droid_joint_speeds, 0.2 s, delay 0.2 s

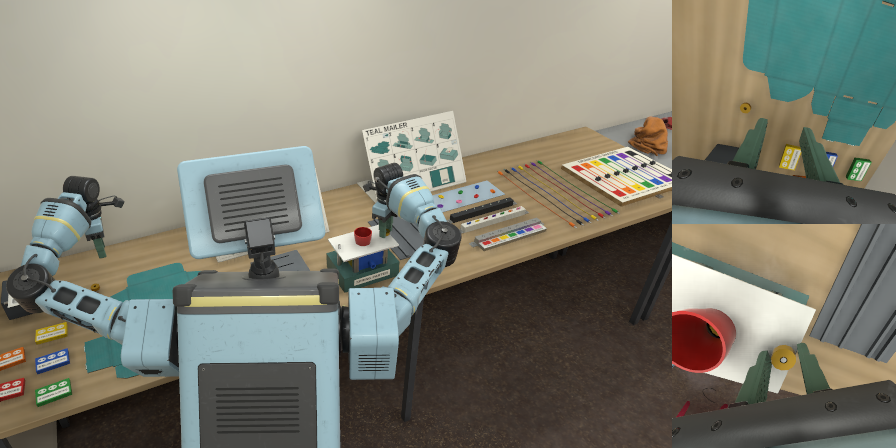R joints 129 41 -87 70 -88 99 -28, 624 -329 943, 0 0 -100, 84 -54 0, 33. L joints 151 76 -99 88 97 -110 127, 460 532 1009, -1 0 -100, -91 -41 1, 41. Torso joints 333. Base. Camera -815 -170 2002, 81 0 -58, -1 -100 -1

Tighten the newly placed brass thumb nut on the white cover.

[-0.04, 0.00, 0.07, 0.01, -0.04, 0.02, -2.09, 0.70, 0.00, 0.00, 0.00, 0.00, 0.00, 0.00, 0.00, 0.63, 0.000, 0.000, 0.000, 0.00]
